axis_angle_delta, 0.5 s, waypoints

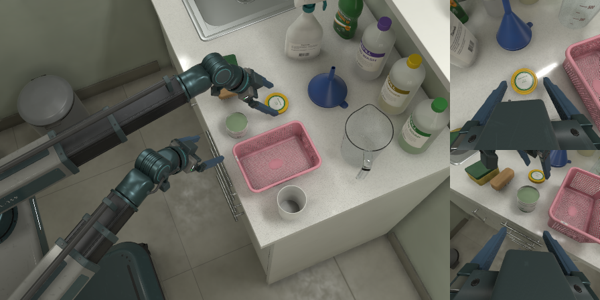R 628 155 965, 60 28 -75, 42 -91 0, 80. L 853 231 953, 57 -16 -80, -27 -96 0, 80. Camera 547 -363 2173, 9 38 -92, 92 -38 -6

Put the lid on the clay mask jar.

right position: 0.0 0.0 0.0
left position: 1.4 -0.1 -2.1; rotation: 0.27 0.96 0.00 9.4
